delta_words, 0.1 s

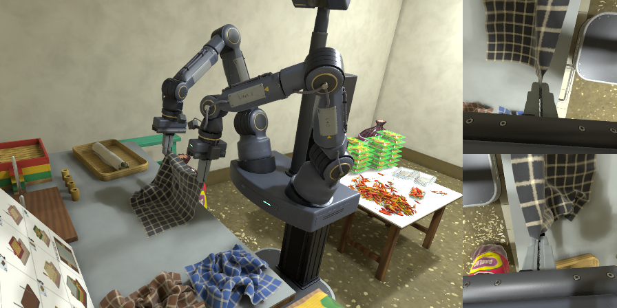R -201 464 1084, -12 99 -9, -79 -15 -60, 2. L -56 462 889, -12 99 -9, 79 15 59, 2. Base. Camera 1390, 3 39 92, 100 -7 0

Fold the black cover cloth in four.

R right 18 down 22 away 13 tipaway 0 open 1 L right 18 down 22 away 14 tipaway 0 close 1 B500500500
